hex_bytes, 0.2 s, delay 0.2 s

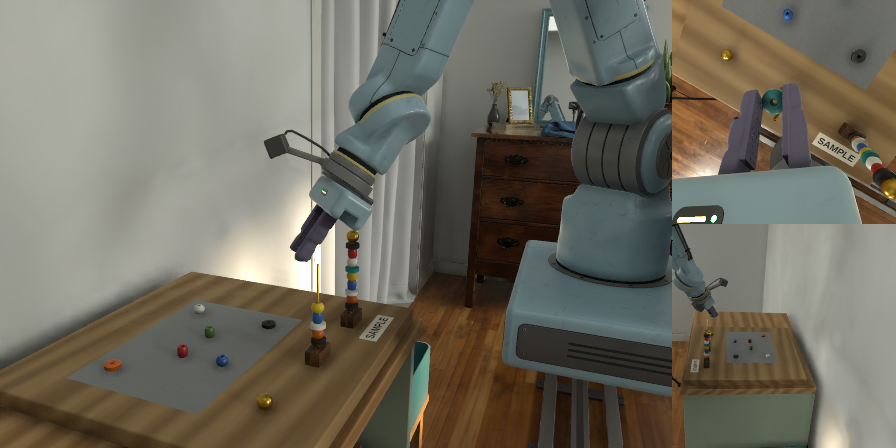R -40 208 664, -55 82 -17, -29 0 96, 18. Base. Camera 1144, 0 26 96, 100 -1 0

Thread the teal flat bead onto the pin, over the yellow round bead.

7D67F17E5800800800CDB800800800
